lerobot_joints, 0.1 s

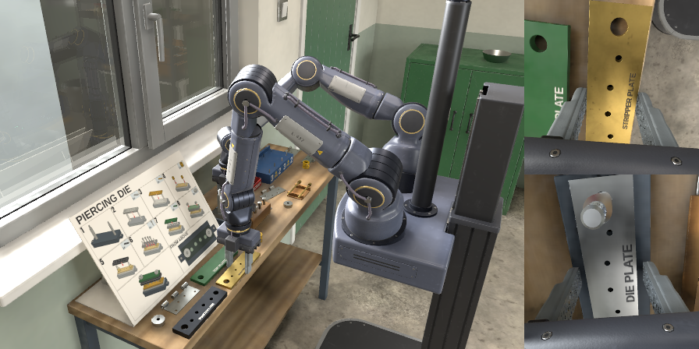R joints -12 75 11 66 -39 52 -46, 564 -2 43, 0 0 -100, -100 1 0, 61. L joints 4 52 -12 115 -45 15 -58, 394 249 15, 0 0 -100, -100 1 0, 48. Torso joints 540. Base. Camera -135 1178 862, 39 -79 -46, -89 -45 1
{"right_j1.pos": -11.6, "right_j2.pos": 74.7, "right_j3.pos": 11.1, "right_j4.pos": 66.0, "right_j5.pos": -39.3, "right_j6.pos": 52.4, "right_j7.pos": -46.2, "right_grip.pos": 55, "left_j1.pos": 3.9, "left_j2.pos": 51.7, "left_j3.pos": -12.1, "left_j4.pos": 114.5, "left_j5.pos": -45.3, "left_j6.pos": 14.5, "left_j7.pos": -57.7, "left_grip.pos": 43, "t1.pos": 540.2, "forward.pos": 0.0, "left.pos": 0.0, "turn_left.pos": 0.0}

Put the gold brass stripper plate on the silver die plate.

{"right_j1.pos": -12.1, "right_j2.pos": 71.6, "right_j3.pos": 11.8, "right_j4.pos": 67.2, "right_j5.pos": -38.5, "right_j6.pos": 54.4, "right_j7.pos": -46.4, "right_grip.pos": 55, "left_j1.pos": 4.6, "left_j2.pos": 47.2, "left_j3.pos": -9.8, "left_j4.pos": 116.0, "left_j5.pos": -44.4, "left_j6.pos": 18.1, "left_j7.pos": -59.1, "left_grip.pos": 34, "t1.pos": 540.5, "forward.pos": 0.0, "left.pos": 0.1, "turn_left.pos": 0.0}
